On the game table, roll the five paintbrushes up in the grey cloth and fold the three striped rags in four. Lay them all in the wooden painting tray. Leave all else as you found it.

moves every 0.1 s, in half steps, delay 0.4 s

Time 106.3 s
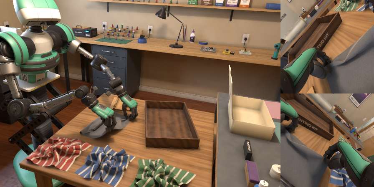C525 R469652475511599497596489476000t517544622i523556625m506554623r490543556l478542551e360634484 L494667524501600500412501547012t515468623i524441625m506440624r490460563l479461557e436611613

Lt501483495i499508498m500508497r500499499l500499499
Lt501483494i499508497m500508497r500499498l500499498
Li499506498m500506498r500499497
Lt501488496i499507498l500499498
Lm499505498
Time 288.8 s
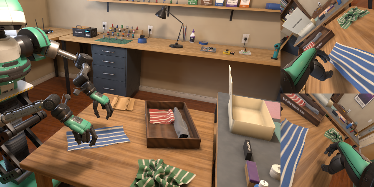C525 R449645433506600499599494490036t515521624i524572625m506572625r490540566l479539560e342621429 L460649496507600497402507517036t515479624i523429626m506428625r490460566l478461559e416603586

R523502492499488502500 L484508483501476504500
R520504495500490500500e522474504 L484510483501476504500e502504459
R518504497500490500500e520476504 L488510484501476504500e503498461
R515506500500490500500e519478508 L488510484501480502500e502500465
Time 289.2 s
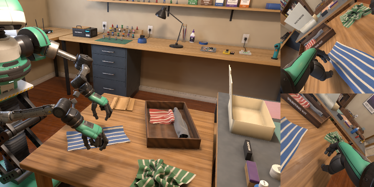C525 R461645427503600500600497507036t515521624i524572625m506572625r490540566l479539560e353612431 L458650493505600499400506506036t515479624i523429626m506428625r490460566l478461559e417603581

R514508508500490500500e519484512 L489512486501482502500
R513510514499490502500 L489514488499484502500
R510512517499488502500 L490516491499486502500
R509510519500488500500 L492516491499488502500
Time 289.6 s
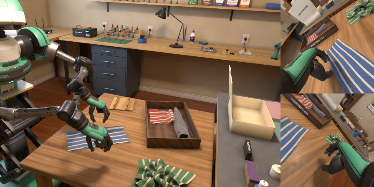C525 R465646426502600500599498515036t515521624i524572625m506572625r490540566l479539560e358606432 L455652490502600500401502488036t515479624i523429626m506428625r490460566l478461559e417605573

R508510517500490500500 L493514494500490500500
R506508514500492500500 L493512494500492500500
R503506511 L495508496500494500500
hold
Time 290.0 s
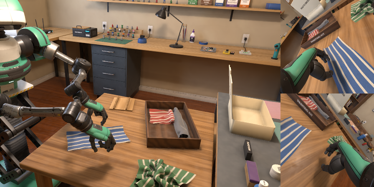C525 R468648429501600500598499522036t515521624i524572625m506572625r490540566l479539560e362603435 L453655487501600500402501478036t515479624i523429626m506428625r490460566l478461559e416606567

hold
hold
L500506500t500505500i500494500m500494500
L500512500t500509500i500490500m500490500
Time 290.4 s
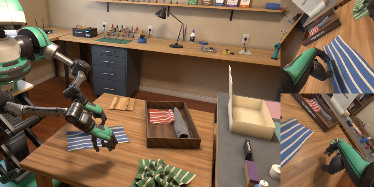C525 R469650432501600501596499528036t515521624i524572625m506572625r490540566l479539560e364601438 L452657486501600500404501472036t515479624i523429626m506428625r490460566l478461559e415608564

L498516499m500492500
L498516499
L498516499
L500516500
L500516500
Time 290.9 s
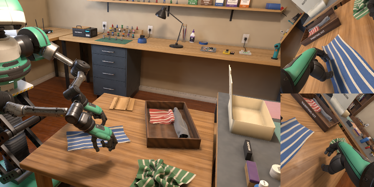C525 R469650432501600500596499527036t515521624i524572625m506572625r490540566l479539560e364602438 L452659486501600500404501472045t515483624i523423626m506423625r490460566l478461559e415608564

L500516500
L498516499
L500514500
L500512500
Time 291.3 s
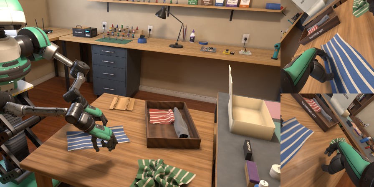C525 R469650432501600500596499527036t515521624i524572625m506572625r490540566l479539560e364602438 L452662486501600500404501472054t515488624i523419626m506419625r490460566l478461559e414610564

L500508500
L498504499
hold
Lt501500500
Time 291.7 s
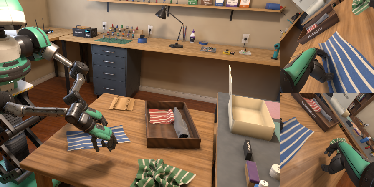C525 R469650432501600500596499527036t515521624i524572625m506572625r490540566l479539560e364602438 L452666486501600500404501472054t515488624i523419626m506419625r490460566l478461559e413611563

Li501500499
Lt501496500i501503499m500503500
Lt501490500i500508500m500508500
Lt501488500i500512500m500512500
Lt500489500i500512500m500512500
Lt500490500i500507500m500507500
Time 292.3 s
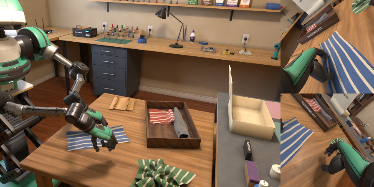C525 R469650432501600500596499527036t515521624i524572625m506572625r490540566l479539560e364602438 L452666486501600500404501472054t515488624i523418626m506419625r490460566l478461559e413611563

Lt500497500i499501500m500501500r500500499
Lt501492498i499503499m500503499r500500497l501499498
Lt501492498i499505499m500505499
Lr500500497l501499497
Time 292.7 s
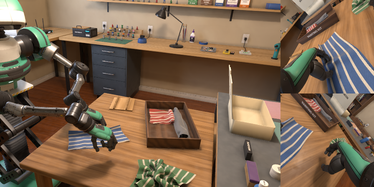C525 R469650432501600500596499527036t515521624i524572625m506572625r490540566l479539560e364602438 L451666486501600500404501472031t515478625i524431625m506431625r490460566l478461559e413611563

Lt500496499i500503500r500500497
Lt500497500i500502500m500502500r500500497l500500498
Lt500497500i500502500r500500497l500500498
Lt500497500i500503500m500502500r500500497l500500498
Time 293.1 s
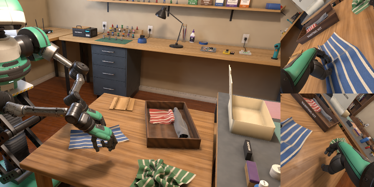C525 R469650432501600500596499527036t515521624i524572625m506572625r490540566l479539560e364602438 L452667486501600500404501472019t516470623i523435624m506435624r490460564l479460557e413611563

Li500503500m500502500l500499498
Lr500499498l500499498
Lt500501500
Lr500499500l500500501
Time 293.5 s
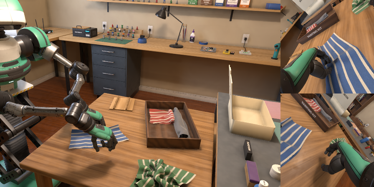C525 R469650432501600500596499527036t515521624i524572625m506572625r490540566l479539560e364602438 L452667486501600500404501472014t516467623i523437625m506438624r490460560l479460555e413611563

Lt500502501r500500502
Lt500502501i501500500m500499500r500500503l501501503
Lm500499501r500500503
Lr500500503l500501503
Lt500502501
Lr500500502
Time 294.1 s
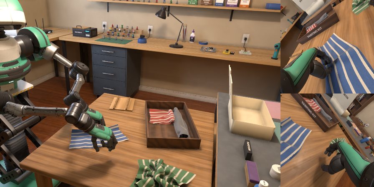C525 R469650432501600500596499527036t515521624i524572625m506572625r490540566l479539560e364602438 L452667486501600500404501472013t516467623i523439625m506439624r490459559l478459554e413611563

Ll501500501
hold
Lt499500500i499501500m500501500r500501501
Lt500494499i499504500m500504499
Lt501488496i499507498m500507497r499500498l500500498
Lt501484494i499509497m500508496
Lt501486495i499508497m500507497r500500497l500500498
Lr500500497l500499498
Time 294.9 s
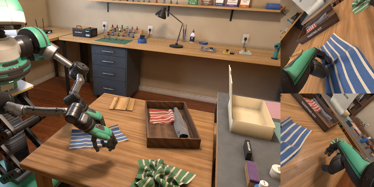C525 R469650432501600500596499527036t515521624i524572625m506572625r490540566l479539560e364602438 L452666486501600500404501472013t516467624i524439625m506439625r490459564l479460558e413611563

Li499505499l501499498
Lm499506498r500499497l500499498
L500500500i499506498r500499497l500499498
Lt501489496l500500498
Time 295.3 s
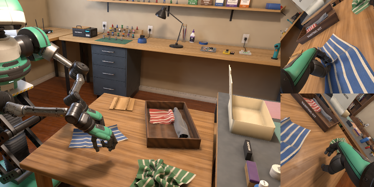C525 R469650432501600500596499527036t515521624i524572625m506572625r490540566l479539560e364602438 L452667486501600500404501472001t516460622i523444624m506443623r490460562l479460556e413611563

Li499506498m500506498r500499498l500499498
Lt501488496
L499500502m500507498r500499499
Li499507498r499499499
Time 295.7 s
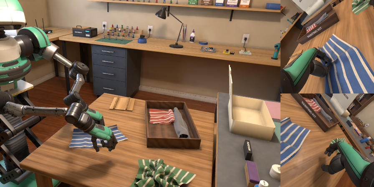C525 R469650432501600500596499527036t515521624i524572625m506572625r490540566l479539560e364602438 L452667486501600500404501472001t516460622i523444624m506444624r490459558l478459553e413611563

L500500500t501487495m499507497
Lm499507497
Li498507498
hold
Rt500496500i500505500m500505500 L500500500501500498500m500507497
R499500504500498500500 L498500499500500492500t501486495i499508497
R498500508 L496500501503500484500m499508497
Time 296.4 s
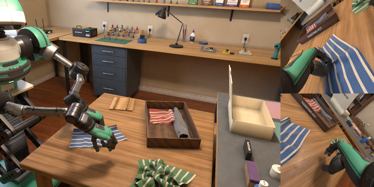C525 R469650432501600500596499527036t515521624i524572625m506572625r490540566l479539560e364602438 L452666486501600500404501472000t516460623i524445625m506444624r489458556l478458551e413611563

R497500510 L496500501502500480500
R497500512 L496498501503500476500
R496500513500498500500 L496498501503502474500t501485494e502498494
R495500517 L496498499503502474500
R494502521 L498498499503500474500
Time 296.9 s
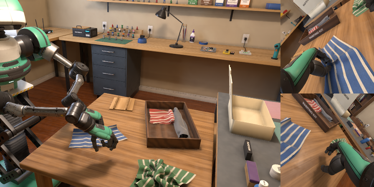C525 R469650433501600500596499528045t515517624i524576625m506577625r490540566l479539560e364602438 L451666486508600501404508472000t516460623i523445625m506445625r489458556l478458551e413612563

R491502531 L496500499503500474500
R486504542 L496500501503500474500
R484506549 L496500501502500478500
R483508551 L498500501503500484500
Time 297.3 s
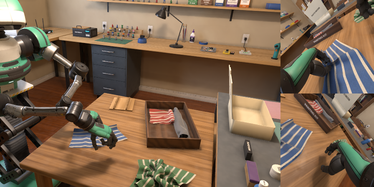C525 R468651436501600500596499529045t515517624i524577625m506577625r490540566l479539560e363604437 L451666486526596503407526474000t516460623i524445625m505445625r489458556l478458551e413612562

R483510551 L500502500503500488500
R483512551 L500502500503500490500
R484510549 L498500499502502492500
R486510548
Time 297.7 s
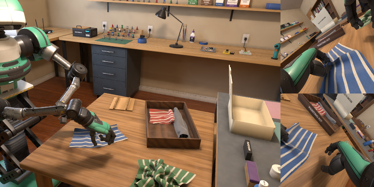C525 R465652443501600500596499529045t515517624i524577625m506577625r490540566l479539560e359610437 L451665486541591505412541474000t516460623i524445625m505445625r489458556l478458551e412613560

R487512544
R489510536
R490510528
R492506521
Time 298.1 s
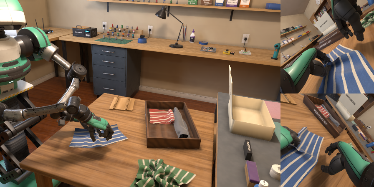C525 R461654455501600500596499529045t515517624i524577625m506577625r490540566l479539560e356615439 L451665486548587507416548476000t516460623i524445625m505445625r489458556l478458551e411614559

R494504515
hold
hold
hold
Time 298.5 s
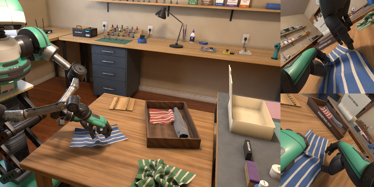C525 R460656461501600500596499529045t515517624i524577625m506577625r490540566l479539560e354618440 L451665486548587507416548476000t516460623i524445625m505445625r489458556l478458551e411614559

hold
L500502500
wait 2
R501508502 L502502501
R501518502
R499524502
